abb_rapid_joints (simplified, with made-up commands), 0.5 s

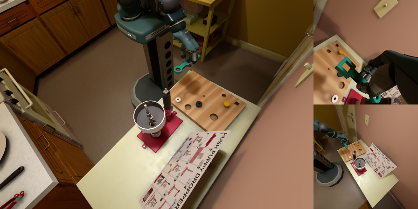R joints -82 16 116 11 -12, 123 529 291, 13 0 -99, -3 100 0, 13, tips 15 32 124, 23 60 126, 7 60 125. Torso joints 668. Base. Camera 518 873 788, -26 -46 -85, -76 64 -11
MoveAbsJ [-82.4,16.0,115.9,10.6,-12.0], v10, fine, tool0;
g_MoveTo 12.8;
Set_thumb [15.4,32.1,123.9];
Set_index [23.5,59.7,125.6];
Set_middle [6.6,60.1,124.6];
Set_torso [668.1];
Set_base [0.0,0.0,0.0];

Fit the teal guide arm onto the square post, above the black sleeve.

MoveAbsJ [-79.9,13.8,108.1,20.5,-12.4], v150, fine, tool0;
g_MoveTo 0.0;
Set_thumb [16.9,46.1,119.5];
Set_index [22.2,52.2,123.1];
Set_middle [6.0,54.1,122.6];
Set_base [-0.1,0.0,0.0];
